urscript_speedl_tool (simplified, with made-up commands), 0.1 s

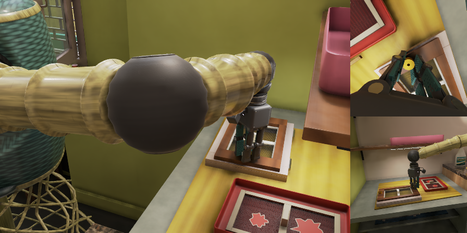R 195 494 776, 0 100 0, -39 0 92, 23. Camera 564, 0 45 89, 100 0 0

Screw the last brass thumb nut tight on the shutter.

speedl(in_tool([0.000, 0.000, 0.000, 0.00, 0.00, 1.31]), a=5)
rq_move(225)
